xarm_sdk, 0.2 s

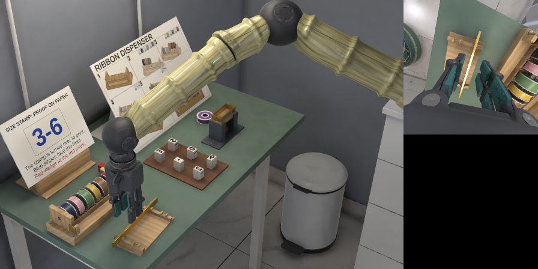R 908 -182 89, 0 0 -100, 85 -52 0, 33. Camera 754 986 1153, -2 -81 -58, -100 3 0
arm.set_servo_cartesian([907.5, -181.8, 88.5, -179.9, 0.2, 58.4])
arm.set_gripper_position(250)

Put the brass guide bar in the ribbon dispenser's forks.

arm.set_servo_cartesian([906.7, -181.1, 85.8, -179.7, 0.0, 58.6])
